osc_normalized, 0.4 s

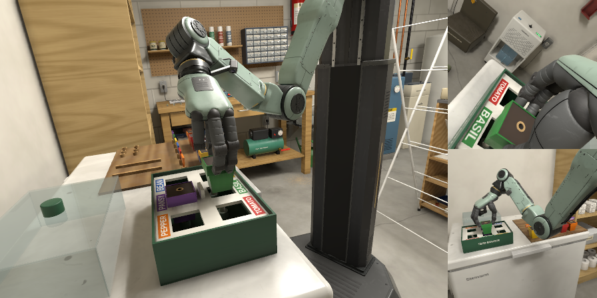R 622 46 134, 4 0 -100, 45 89 1, 51, tips 20 19 148, 31 90 150, 8 89 150, -14 50 69. Base. Camera 915 393 297, -63 -71 -30, -73 68 -8

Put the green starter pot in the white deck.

[0.001, -0.001, -0.153, -0.004, 0.002, 0.009, 0.37, 0.000, 0.000, 0.000, 0.000, 0.000, 0.000, 0.000, 0.000, 0.000, 0.000, 0.000, 0.000, 0.000, 0.000, 0.000]
